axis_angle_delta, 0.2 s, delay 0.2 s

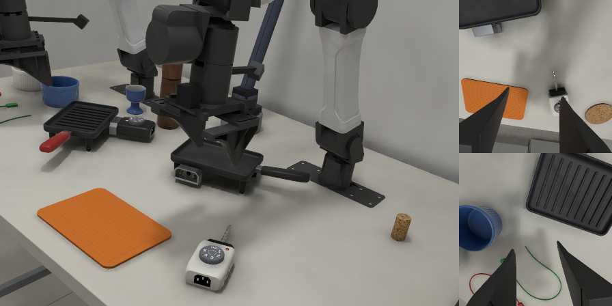R 352 -276 107, -12 4 -99, 44 90 -2, 62. L 367 232 135, 5 -1 -100, 1 100 -1, 75. Camera 912 666 458, -72 -55 -42, -64 76 12

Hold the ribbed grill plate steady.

right position: -5.2 2.4 -0.7; rotation: 0.03 0.15 -0.99 27.7; gripper: 3.0
left position: -4.4 -8.4 0.2; rotation: -0.07 -0.45 -0.89 16.4
